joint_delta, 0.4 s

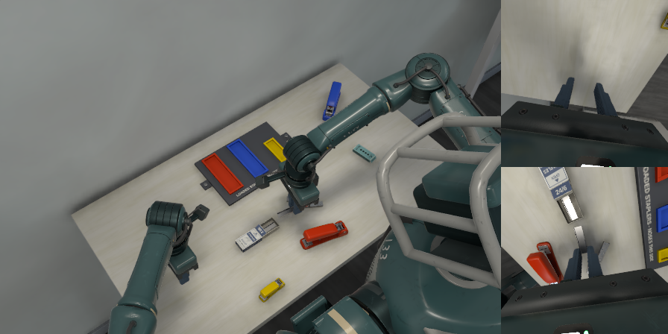R joints 100 13 -109 100 -83 72 3, 406 0 43, 0 0 -100, 98 -17 0, 12. L joints 117 64 -124 112 -84 79 -47, 414 320 81, -1 4 -100, -100 1 1, 39. Torso joints 257. Base. Camera -68 467 1124, 47 -34 -81, -59 -81 -1

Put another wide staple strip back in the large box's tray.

R483433520429506513404499 L501500500500501501500500 B500500500
